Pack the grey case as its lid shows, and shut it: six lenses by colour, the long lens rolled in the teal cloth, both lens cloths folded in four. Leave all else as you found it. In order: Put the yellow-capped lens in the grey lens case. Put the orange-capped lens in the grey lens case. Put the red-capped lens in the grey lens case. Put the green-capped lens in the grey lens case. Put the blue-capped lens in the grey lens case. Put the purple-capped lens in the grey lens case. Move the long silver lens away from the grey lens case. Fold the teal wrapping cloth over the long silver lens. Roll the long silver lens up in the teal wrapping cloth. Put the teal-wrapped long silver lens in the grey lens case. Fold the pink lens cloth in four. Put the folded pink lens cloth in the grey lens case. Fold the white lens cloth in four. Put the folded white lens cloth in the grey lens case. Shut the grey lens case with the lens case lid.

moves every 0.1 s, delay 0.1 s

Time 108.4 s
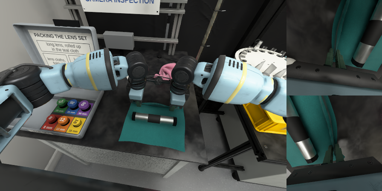C550 R529617328499600501515499599010e593556284 L492617332502600501485501401009e418559306 E508550

R500504496 L499504497
R500503497500500500495 L499503497500500500495
hold
R501504499 L499504499
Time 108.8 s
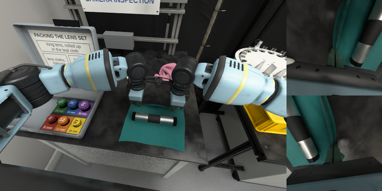C550 R529617327499600501515499599002e594556283 L492617331502600501485501401002e418560305 E508550

hold
hold
R500503499
hold
R500504499
L499503500
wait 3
R501502499 L499501499
R500499498501500500500 L499499498501500500500
R500494497502500499500 L499494498503500500500
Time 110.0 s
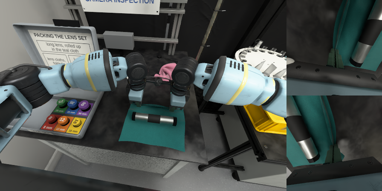C550 R529617326499600501515499599002e594556283 L492616331502600501485501401002e417559305 E508550

R500489496504500499500 L499488497504500500500
R500486495505500499500 L499486496505500499500
R500486494506500499500 L499487495506500499500
R499487493508500499500 L499487495508500499500
